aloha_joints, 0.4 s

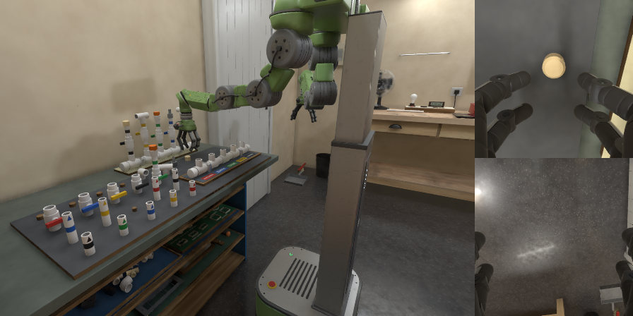R joints 63 -24 88 54 109 160 56, 261 -542 164, 0 -1 -100, 99 -16 0, 126, tips 18 -74 147, 18 74 147, -18 74 147, -18 -74 147. L joints -9 35 36 22 38 -115 -132, 649 108 79, 0 0 -100, 100 1 0, 44, tips 19 30 147, 18 -30 147, -18 -29 147, -18 29 147. Torso joints 717. Base. Camera -234 993 417, 52 -79 -31, -84 -54 -2
[-0.157, 0.619, 0.628, 0.392, 0.666, -2.012, -2.310, 0.35, 0.019, 0.030, 0.147, 0.018, -0.030, 0.147, -0.018, -0.029, 0.147, -0.018, 0.029, 0.147, 1.091, -0.414, 1.528, 0.938, 1.901, 2.801, 0.974, 1.00, 0.018, -0.074, 0.147, 0.018, 0.074, 0.147, -0.018, 0.074, 0.147, -0.018, -0.074, 0.147, 0.717, 0.000, 0.000, 0.000]

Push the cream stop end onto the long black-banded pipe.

[-0.157, 0.637, 0.530, 0.401, 0.612, -1.907, -2.365, 0.34, 0.019, 0.030, 0.147, 0.018, -0.030, 0.146, -0.018, -0.029, 0.146, -0.018, 0.029, 0.146, 1.090, -0.413, 1.527, 0.937, 1.900, 2.801, 0.974, 1.00, 0.018, -0.074, 0.147, 0.018, 0.074, 0.147, -0.018, 0.074, 0.147, -0.018, -0.074, 0.147, 0.717, 0.000, 0.000, 0.000]
